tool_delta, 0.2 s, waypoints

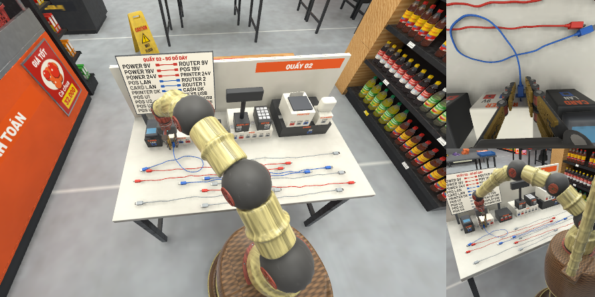R -279 886 652, 0 100 0, -99 0 -11, 24. Base. Camera 1734, 0 82 58, 100 0 0

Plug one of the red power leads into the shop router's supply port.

R511499488500500501526 B500500500
